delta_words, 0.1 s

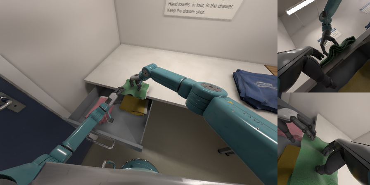R -24 502 472, 0 100 1, -71 0 70, 48, tips 16 17 124, 21 79 125, 4 80 125. L -125 538 420, 46 55 69, -30 83 -46, 90, tips 15 6 125, 21 -99 125, 4 -99 125. Base. Head 5 50. Camera 1350, 0 77 64, 100 0 0

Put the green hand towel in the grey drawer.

R right 1 down 3 near 1 ccw 1 open 22t500483500i500515502m500515501 L right 0 close 1t500500500i500500500m500500500 B500500500
